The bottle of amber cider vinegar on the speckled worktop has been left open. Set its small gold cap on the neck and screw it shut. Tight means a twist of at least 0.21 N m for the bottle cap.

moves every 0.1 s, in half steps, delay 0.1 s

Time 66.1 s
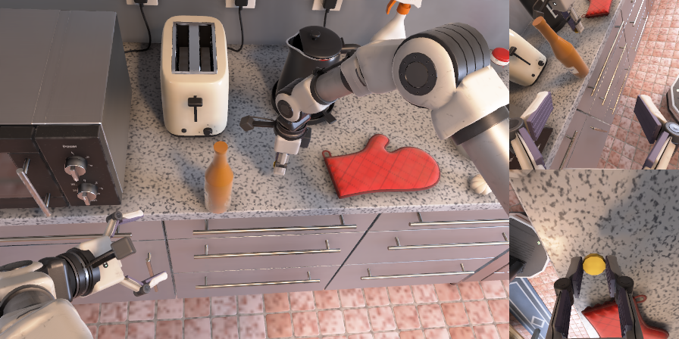C556 R536704392499600500511500599028e572592354 L474670322561555557544537418096e483586250

R476386484499472498500 L511528530506480478500
R471388484499472498500 L515536539509476475500
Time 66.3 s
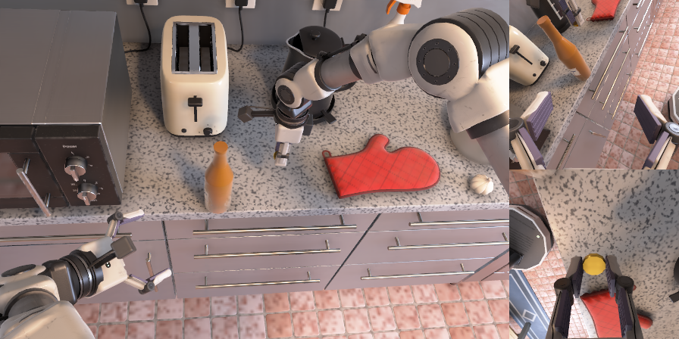C556 R534693391500600500502500600028e573584352 L475672324561551561550535421096e483588250

R471386482500472500500 L516538543510474472500
R471386482500472500500 L517540545510472472500
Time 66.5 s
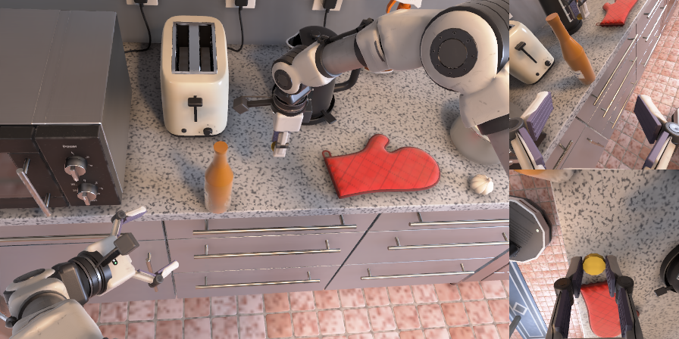C556 R531683390500600500492500600028e574577348 L476676328560544567559532426096e482593252

R472386479500474500500 L517540545508472473500
R466392476497474499500 L519540544508472473500
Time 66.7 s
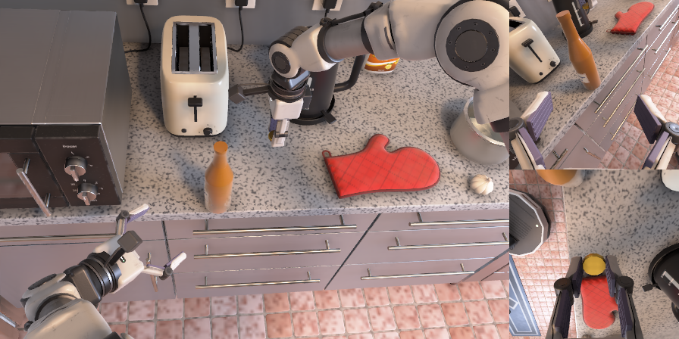C556 R528672389500600501483499599028e575571344 L478680333558536573568528432096e482599255

R455398471498472501500 L517540545508472473500
R439416463500472500500 L517542545510472472500
